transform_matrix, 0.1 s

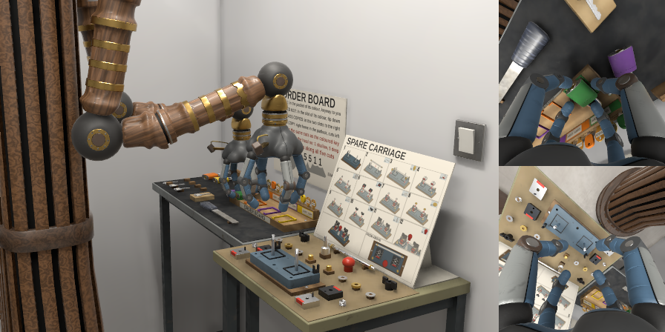R 374 -304 184, 0 0 -100, 10 100 0, 78, tips 0 -49 179, 49 0 179, 0 48 179, -48 0 179. L 577 242 43, 3 1 -100, 1 100 1, 55, tips 0 37 179, 39 0 179, 0 -38 179, -40 1 178. Base. Camera -354 -1538 598, 46 86 -23, 88 -47 0
right matrix: -0.995 0.098 0.000 0.374 0.098 0.995 0.000 -0.304 0.000 0.001 -1.000 0.184; gripper: 0.078; thumb: 0.000 -0.049 0.179; index: 0.049 0.000 0.179; middle: 0.000 0.048 0.179; ring: -0.048 0.000 0.179
left matrix: -0.999 0.006 0.034 0.577 0.007 1.000 0.006 0.242 -0.034 0.006 -0.999 0.043; gripper: 0.055; thumb: 0.000 0.037 0.179; index: 0.039 0.000 0.179; middle: 0.000 -0.038 0.179; ring: -0.040 0.001 0.178
base: 0.000 0.000 0.000

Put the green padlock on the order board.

right matrix: -0.995 0.098 0.000 0.374 0.098 0.995 0.000 -0.304 0.000 0.000 -1.000 0.184; middle: 0.000 0.049 0.179
left matrix: -0.999 0.007 0.034 0.577 0.007 1.000 0.006 0.242 -0.034 0.006 -0.999 0.046; gripper: 0.056; ring: -0.042 -0.001 0.179
